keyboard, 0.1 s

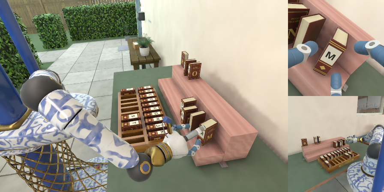R 161 428 392, 79 14 59, 60 2 -80, 59, tips 0 -37 147, 32 19 147, -32 19 147. Base. Camera 1430, -4 55 84, 100 7 0

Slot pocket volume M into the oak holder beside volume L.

> d1 l1
